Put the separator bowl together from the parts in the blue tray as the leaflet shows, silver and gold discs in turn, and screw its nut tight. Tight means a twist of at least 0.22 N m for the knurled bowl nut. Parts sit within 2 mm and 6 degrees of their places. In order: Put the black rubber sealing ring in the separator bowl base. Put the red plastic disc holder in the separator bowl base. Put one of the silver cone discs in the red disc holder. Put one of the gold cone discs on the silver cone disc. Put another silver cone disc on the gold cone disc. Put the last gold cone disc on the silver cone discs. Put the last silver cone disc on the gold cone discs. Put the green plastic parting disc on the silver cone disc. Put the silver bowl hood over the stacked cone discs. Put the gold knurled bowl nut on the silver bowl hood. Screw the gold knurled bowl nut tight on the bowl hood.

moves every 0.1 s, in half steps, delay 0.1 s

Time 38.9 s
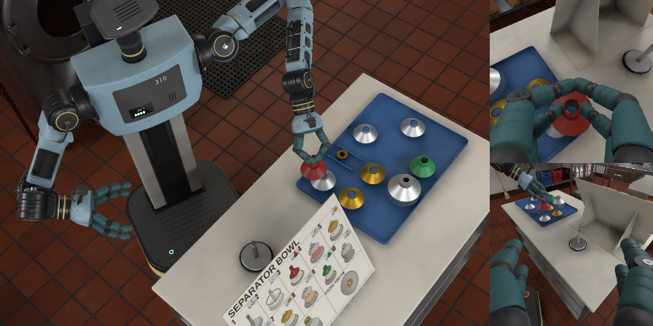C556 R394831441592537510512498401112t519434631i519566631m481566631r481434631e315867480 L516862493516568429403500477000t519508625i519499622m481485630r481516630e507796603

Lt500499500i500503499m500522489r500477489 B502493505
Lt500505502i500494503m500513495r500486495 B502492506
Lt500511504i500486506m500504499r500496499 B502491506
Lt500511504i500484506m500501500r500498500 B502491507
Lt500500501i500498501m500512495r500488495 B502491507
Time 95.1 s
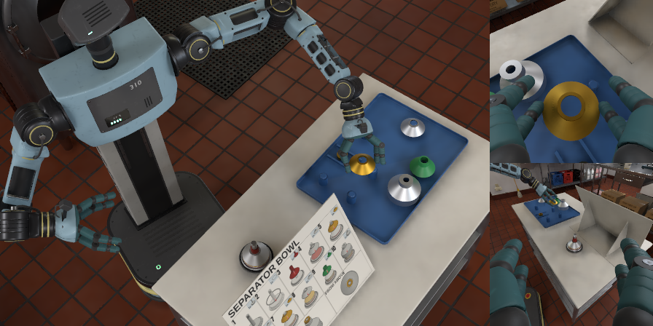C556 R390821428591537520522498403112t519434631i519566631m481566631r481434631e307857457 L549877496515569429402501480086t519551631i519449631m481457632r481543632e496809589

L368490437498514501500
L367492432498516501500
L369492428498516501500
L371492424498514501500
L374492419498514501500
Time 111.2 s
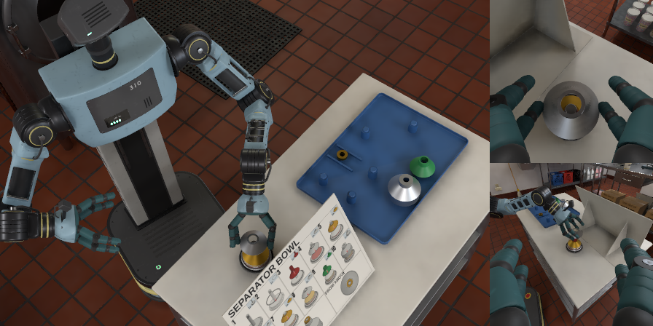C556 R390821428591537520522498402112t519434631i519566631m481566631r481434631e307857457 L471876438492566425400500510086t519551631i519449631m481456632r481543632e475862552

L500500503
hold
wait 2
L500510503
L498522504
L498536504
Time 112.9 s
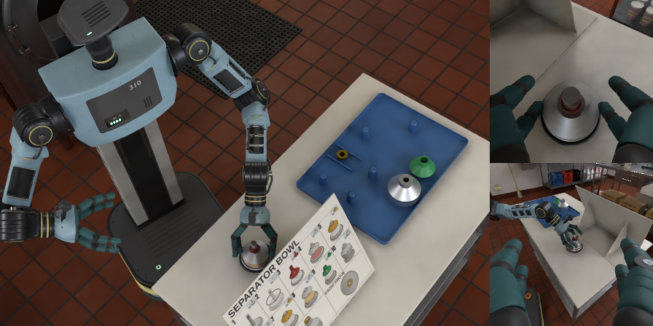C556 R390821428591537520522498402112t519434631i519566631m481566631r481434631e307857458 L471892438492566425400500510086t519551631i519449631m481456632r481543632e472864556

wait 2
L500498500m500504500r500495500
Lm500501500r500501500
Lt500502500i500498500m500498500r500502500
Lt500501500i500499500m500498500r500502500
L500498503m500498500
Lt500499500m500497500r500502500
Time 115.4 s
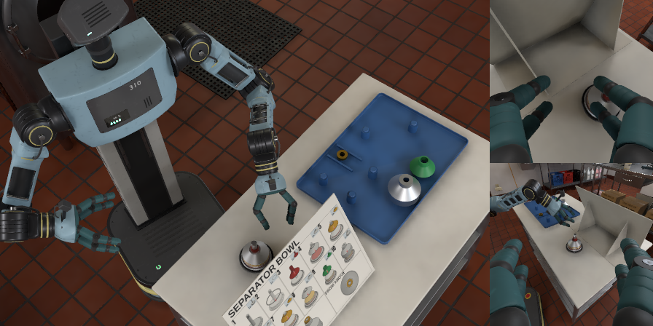C556 R390821428591537520522498403112t519434631i519566631m481566631r481434631e307857457 L491871452516564425402500479043t519531630i519472631m481472630r481529630e476861564

L618506587499462498500r500508501
L619508586499462498500t500504501e498484557
L620508583499462498500e498486547
L623510581500462497500e498488537
L623510578500460497500e498490527
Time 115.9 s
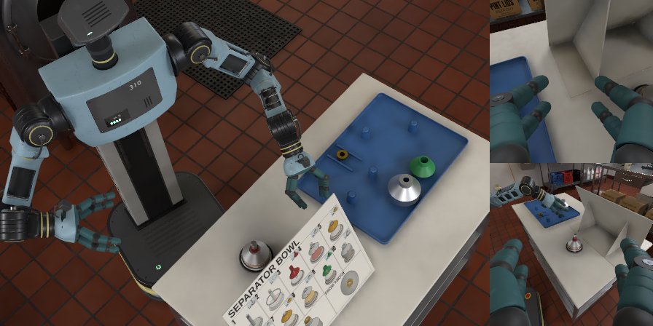C556 R390821428591537520522498403112t519434631i519566631m481566631r481434631e307857457 L515873469535563431411500454054t519535631i519465631m481465631r481535631e475858577

L626510575500460497500
L627508573499460498500
L628508571499462498500
L630508567499462498500e512496489
L631508565499462496500e518494481
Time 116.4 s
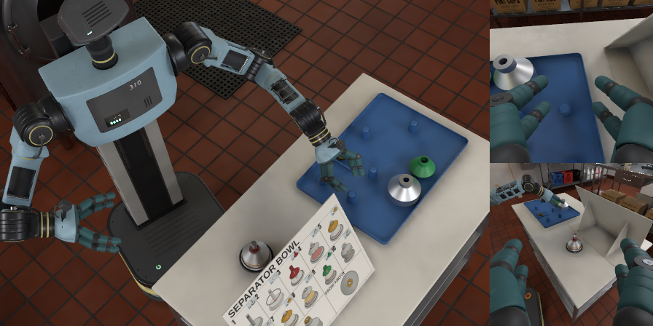C556 R390821428591537520522498402112t519434631i519566631m481566631r481434631e307857458 L542874484553563443426500432054t519535631i519465631m481465631r481535631e476857581

L633508561499462496500e524492472
L633510558500462497500e527492462
L632508556499462498500e531488454
L634508555499460498500e534486445
L632510553498458497500e536482435
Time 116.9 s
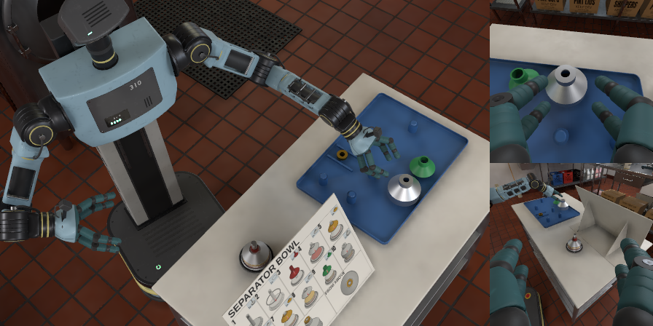C556 R390821428591537520522498402112t519434631i519566631m481566631r481434631e307857457 L570877496566562458446500416054t519535631i519465631m481465631r481535631e481855575

L630516553498458497500
L620524550500462497500
L605532544500468497500
L577538532500478497500
L547540520
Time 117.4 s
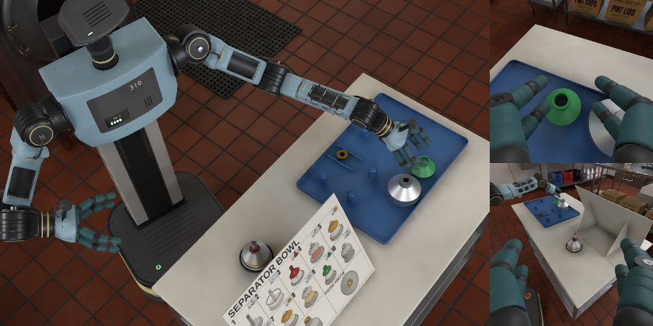C556 R390821428591537520522498402112t519434631i519566631m481566631r481434631e307857457 L596881506576561475470499405054t519535631i519465631m481465631r481535631e488850561

L521530512
hold
hold
hold
hold
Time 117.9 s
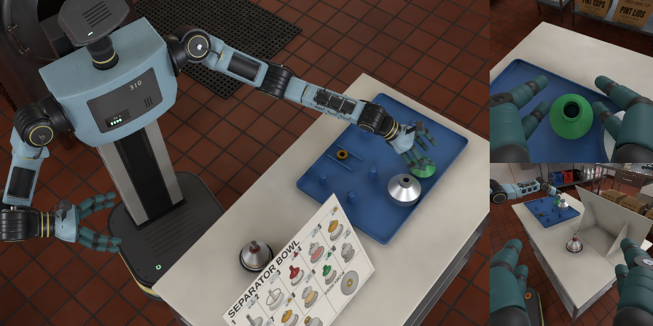C556 R390821428591537520522498402112t519434631i519566631m481566631r481434631e307857457 L600886508577560478473500404054t519535631i519465631m481465631r481535631e490847555

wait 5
L497506500t500488500i500512500m500512500r500488500
L497514500
L497520500t500488500i500512500m500512500r500488500
L496522501t500496499i500505499m500505499r500495499
Lt500487496i500519494m500519494r500481494
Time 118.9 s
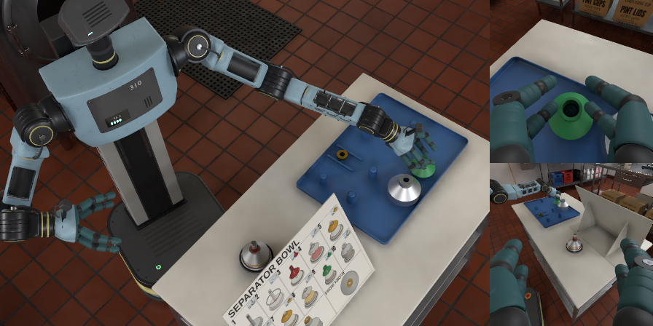C556 R390821428591537520522498402112t519434631i519566631m481566631r481434631e307857457 L600889507577560478473500404030t519523631i519476631m481476631r481524631e490848554

L497506502t500496499i500506499m500505499r500495499
Lt500487496i500519493m500520493r500480493
Lt500482491i500527485m500533482r500467482
Lt500481490i500527484m500535481r500465481
Lt500510504i500486506m500501501r500499501
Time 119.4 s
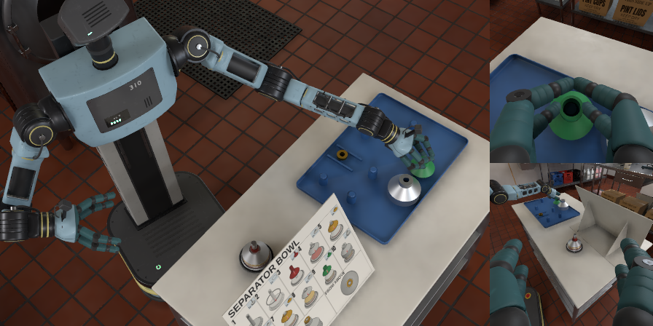C556 R390821428591537520522498402112t519434631i519566631m481566631r481434631e307857457 L600890507577560478473500404000t519508626i519497624m481481630r481519630e490848554

L498500501t500512505i500484507
hold
Lt500505502i500491503m500503501r500497501
Lr500496500
L498486501500502500500m500504500r500495500
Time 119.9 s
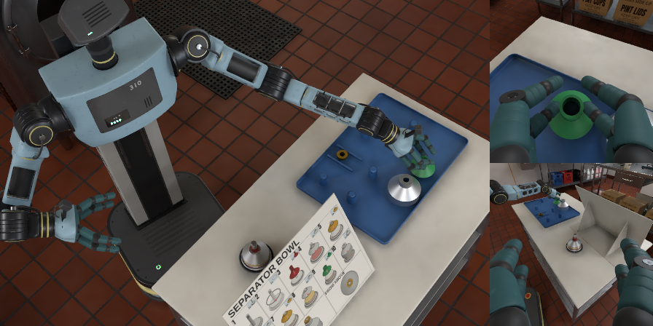C556 R390821428591537520522498402112t519434631i519566631m481566631r481434631e307857457 L600890507577560478473500404021t519519631i519482631m481479632r481521632e490848554

L496462501500506500500t500499500r500495499
L485432496500512500500m500505499r500495499
L463408488500520500500m500505498r500495498e499500556
L437406480500528500500m500506498r500494498e493504570
L410416467500538500500e486506581
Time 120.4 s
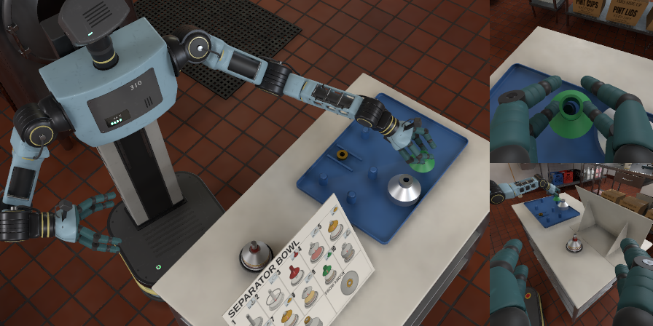C556 R390821428591537520522498403112t519434631i519566631m481566631r481434631e307857457 L597879506575560473466500406021t519518631i519481631m481479632r481521632e489848559

L389438458500542500500m500506498r500494498e477510580
L374460452500544500500r500493497
L367476449498542501500m500507497
L363486447498542501500
L363490447498540501500m500508497r500493498
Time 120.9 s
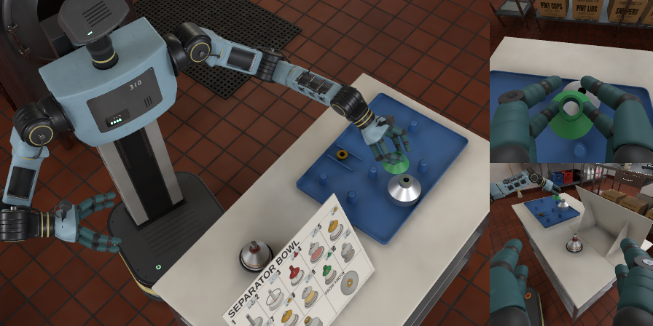C556 R390821428591537520522498403112t519434631i519566631m481566631r481434631e307857457 L574869497565560453442500419021t519518631i519481631m481479632r481520631e485851574

L363494447500540503500r500492498e473510540
L364494445500538503500e478506534
L364494442501538502500m500509498r500491498
L366494438498538501500
L368494434498540501500r500491497
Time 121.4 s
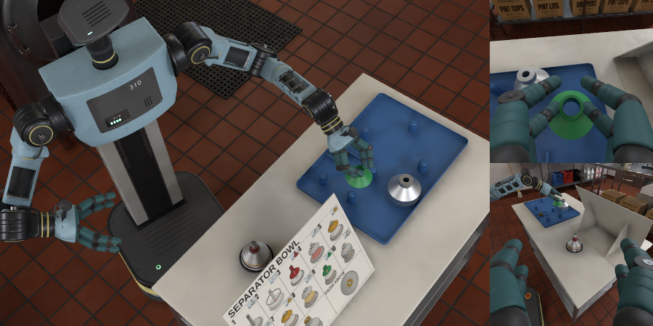C556 R390821428591537520522498403112t519434631i519566631m481566631r481434631e307857457 L546868486551560438422501437021t519518631i519481631m481480631r481520631e479853582

L370494433498540501500m500509497r500490497
L370494430498540501500m500510497e503502490
L373492427500538500500
L376492425500538500500r500490497
L377492422498538501500m500511497r500489497
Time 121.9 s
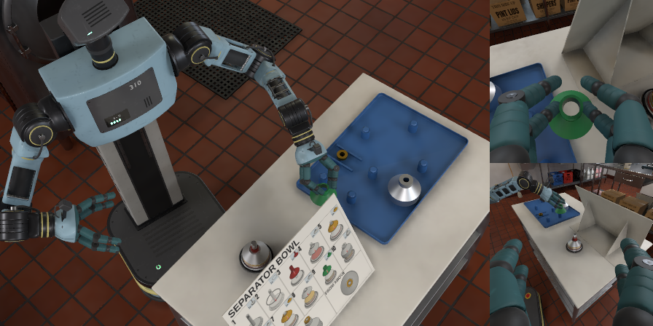C556 R390821428591537520522498402112t519434631i519566631m481566631r481434631e307857457 L519867471533560427409501460021t519518631i519481631m481480631r481520631e477855582

L377492419498540501500
L379492418498540501500
L379492415498540501500m500511496
L382494416498540501500m500512496r500488496
L382496416498544501500
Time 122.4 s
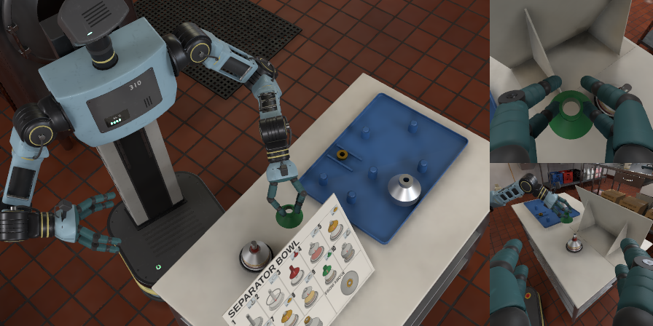C556 R390821428591537520522498402112t519434631i519566631m481566631r481434631e307857457 L494866454512560421401500485021t519518631i519481631m481480631r481520632e478858571

L392496423498542501500
L410500437500534500500m500512496r500487496
L430504453500522500500
L446510465m500513496
L465510476498506501500
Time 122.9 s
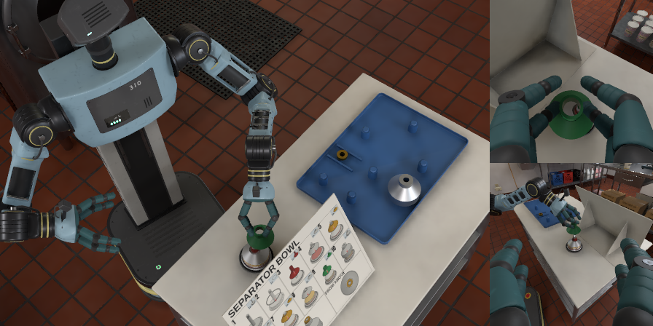C556 R390821428591537520522498402112t519434631i519566631m481566631r481434631e307857457 L475866441494561421400500508021t519518631i519481631m481480631r481520632e478860557

L479508488r500486495
L492502496
L497500500m500514495
Lr500486495
Lr500485495
hold
Lm500515495
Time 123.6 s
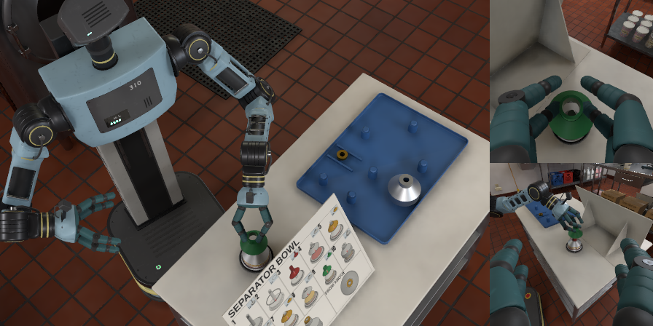C556 R390821428591537520522498402112t519434631i519566631m481566631r481434631e307857457 L471868438492560420400500510021t519518631i519481631m481480631r481520631e476861554

hold
L501500504
Lr500484494
Lm500516495
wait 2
L500510503m500516494r500484494e502498503
L498522504m500517494r500483494e500500507
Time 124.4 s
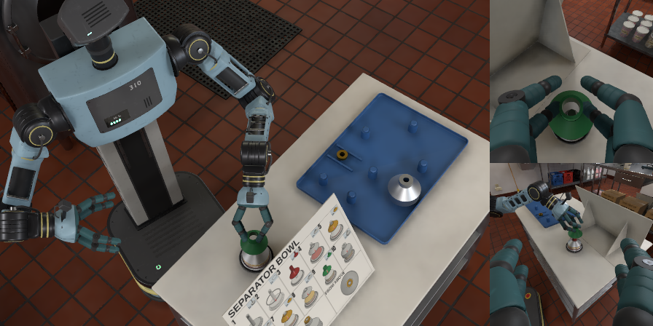C556 R390821428591537520522498402112t519434631i519566631m481566631r481434631e307857457 L471868438492560420400500510021t519518631i519481631m481480631r481520631e476861554

L498534504
L498542504
L500546503
L500548503
L500546503m500518494
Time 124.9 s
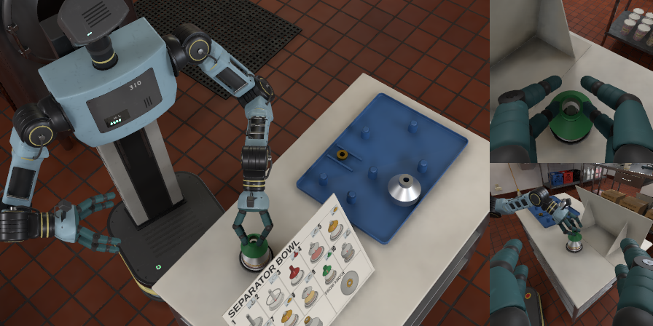C556 R390821428591537520522498402112t519434631i519566631m481566631r481434631e307857457 L471874438492560420400500510021t519518631i519481631m481480631r481520631e475862556

L500542503m500518493r500482494
L498534501
L498524501
L498514501m500518493
Lr500481493
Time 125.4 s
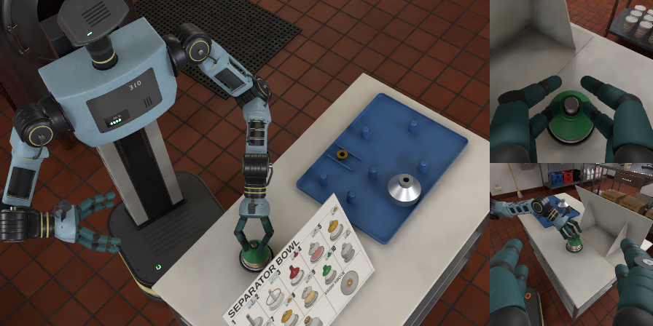C556 R390821428591537520522498402112t519434631i519566631m481566631r481434631e307857457 L471883438492560420401500510021t519518631i519481631m481480631r481520631e473864558

Lm500519493
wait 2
Lt500512500i500488500m500506495r500493495
L501498502t500514500i500487500m500503496r500497496
Lm500501496r500499496
Lm500499498r500501498
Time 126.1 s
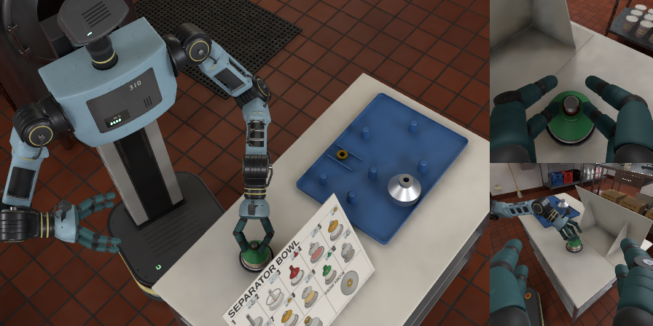C556 R390821428591537520522498402112t519434631i519566631m481566631r481434631e307857457 L471884438492560420401500510037t519527631i519473631m481480630r481520630e473864558

L500498503m500497499r500502499
Lm500495501r500504500
Lm500493502r500506501
Lm500492502r500508502
Lm500493502r500507502
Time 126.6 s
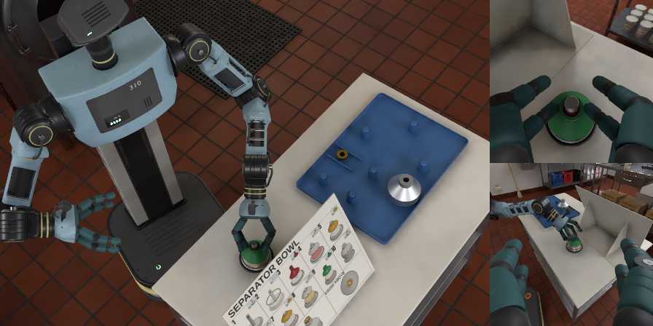C556 R390821428591537520522498402112t519434631i519566631m481566631r481434631e307857457 L471883438492560420400500510048t519532631i519468631m481475629r481525629e473864558

Lr500505502
hold
hold
L507480510500496500500t500507500i500493500m500493500r500508500
L517462520500492500500m500493500
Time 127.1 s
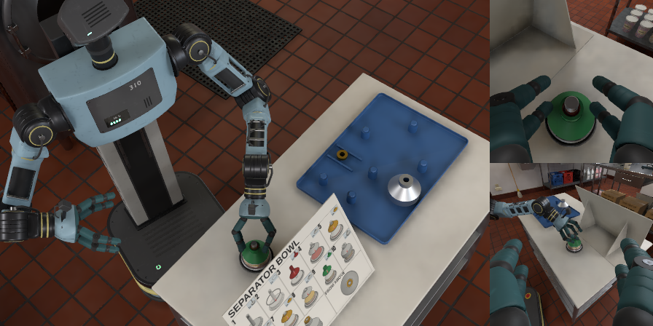C556 R390821428591537520522498402112t519434631i519566631m481566631r481434631e307857457 L471883438492560420400500510048t519532631i519468631m481468631r481532631e473864558

L542452543502484499500
L565454564503480500500r500503500
L584466582503476500500
L593478590503476500500m500499500e524466582
L596488595503478500500
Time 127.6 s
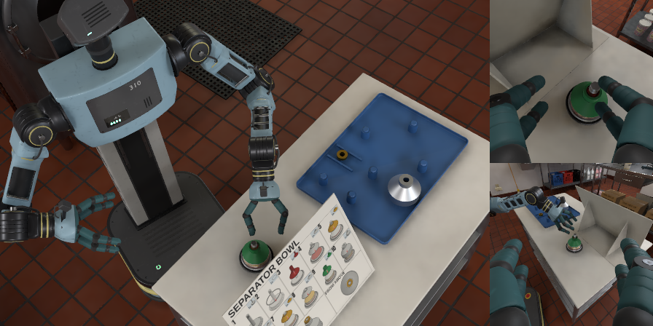C556 R390821428591537520522498403112t519434631i519566631m481566631r481434631e307857457 L482875449502561421400500498061t519539631i519462631m481462631r481539631e476861565

L599494596503480500500
L601496595503480500500
L604498589503480500500
L610498583502478499500
L615498577502478499500
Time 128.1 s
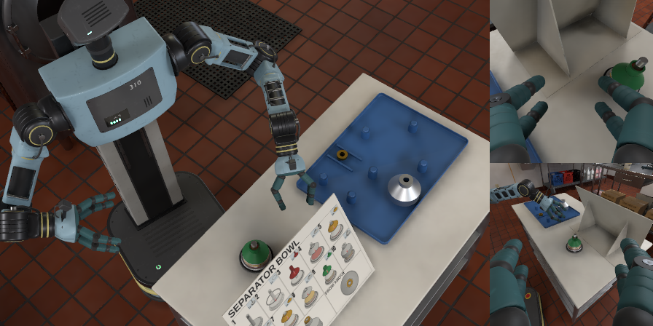C556 R390821428591537520522498403112t519434631i519566631m481566631r481434631e307857458 L503874468512562423401499483061t519539631i519461631m481461631r481539631e479853583

L620498570503478500500
L624498562503478500500
L628496551503478500500
L631498545502478499500
L634496535502478499500e532480479
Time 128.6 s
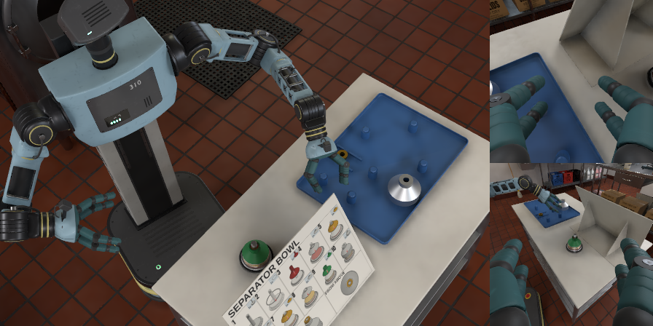C556 R390821428591537520522498402112t519434631i519566631m481566631r481434631e307857458 L529874481523564426405499469061t519539631i519461631m481461631r481539631e481847589

L635496527502478499500
L636496521504478499500
L636496515504478499500
L637500513502476499500
L634504509502476499500
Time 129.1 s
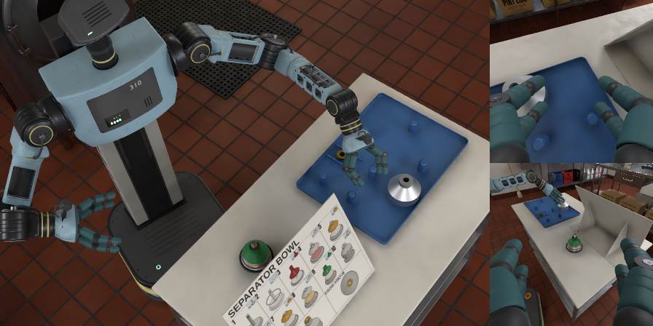C556 R390821428591537520522498402112t519434631i519566631m481566631r481434631e307857457 L557874485533565432410499456061t519539631i519461631m481461631r481539631e488844582

L627514510502478499500
L614524509502480499500
L582532506
L550534503
L523526500
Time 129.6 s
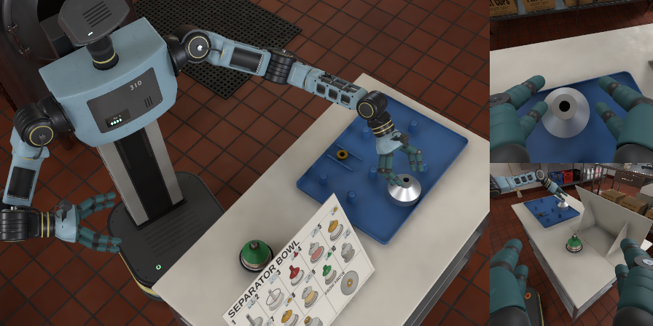C556 R390821428591537520522498402112t519434631i519566631m481566631r481434631e307857457 L581878487541565436417499445061t519539631i519461631m481461631r481539631e493842564

hold
hold
hold
hold
L498498501502500499500
hold
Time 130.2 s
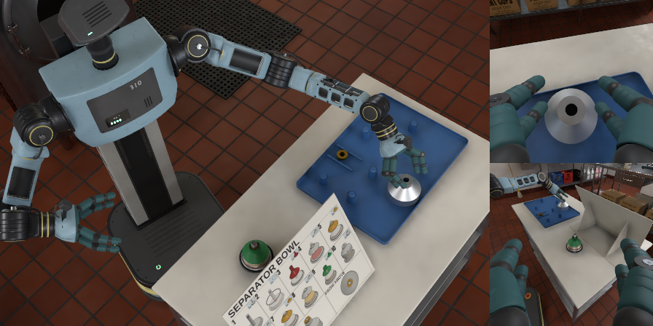C556 R390821428591537520522498402112t519434631i519566631m481566631r481434631e307857457 L583881486542565437417499444061t519539631i519461631m481461631r481539631e494842560

L498502501t500488500i500512500m500512500r500488500
L498510501
L497518502t500488500i500512500m500512500r500488500
L497522502t500497499i500505499m500504499r500495499
L497518502t500487497i500519495m500519495r500481495
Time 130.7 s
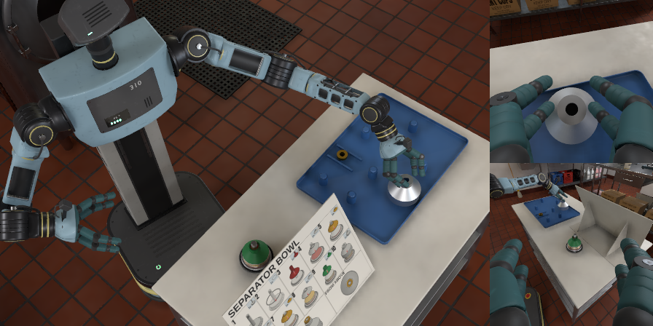C556 R390821428591537520522498402112t519434631i519566631m481566631r481434631e307857457 L583882486542566438417500444040t519528631i519472631m481472631r481529631e494842560

Lt500497499i500506499m500505499r500495499
L498504501t500487496i500520493m500521493r500478493
Lt500482493i500528486m500536484r500464484
Lt500481492i500528485m500537482r500462482
Lt500510505i500484506m500502501r500497501
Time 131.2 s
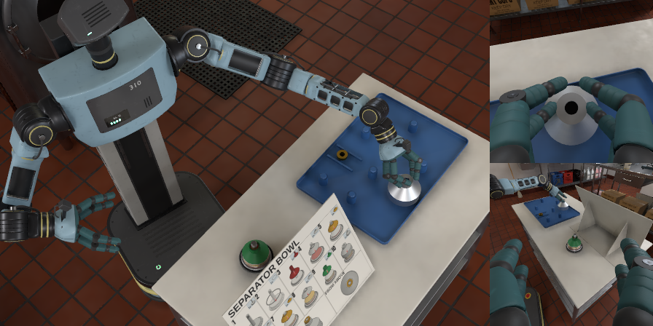C556 R390821428591537520522498402112t519434631i519566631m481566631r481434631e307857457 L583884487543565437417500444003t519513627i519493625m481475630r481525630e493842559

Lt500513506m500502501
Lm500503501r500496501
Lt500505501i500490503r500494500
Lm500505500r500493499
L497496502m500506499r500492499
